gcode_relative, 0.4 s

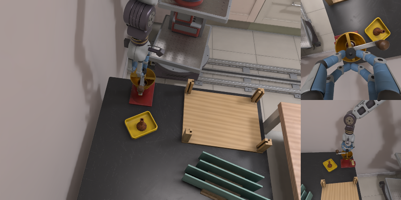R 828 -81 186, 0 0 -100, 100 -3 0, 20, tips 18 -18 147, 18 18 146, -18 5 142, -18 -7 143. Base. Camera 1398 95 929, -52 -11 -85, -29 96 6

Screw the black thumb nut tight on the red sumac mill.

G91 G1 X-14.1 Y8.8 Z-1.1 A-0.2 B0.2 C-50.8 S5.1
M100 (thumb) -0.4 -2.2 1.0
M100 (index) 0.0 3.1 1.1
M100 (middle) 0.0 2.3 0.5
M100 (ring) 0.0 -2.4 0.5
